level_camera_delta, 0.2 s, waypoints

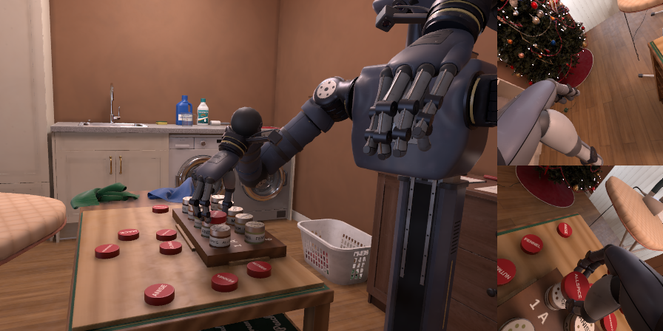R -63 226 749, -1 100 0, -67 -1 -75, 41, tips 15 18 124, 24 74 125, 5 74 125, -10 42 56, -22 41 52. L 182 33 421, 0 100 0, 76 0 65, 96, tips 15 12 123, 21 -106 124, 4 -106 125, -13 -107 122, -28 -104 102. Base. Camera 334, 1 16 99, 100 -4 0

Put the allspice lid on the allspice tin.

R513509506501500499485t505544483i497475493m500477491r500500499l501499501 L500501500 B500500500
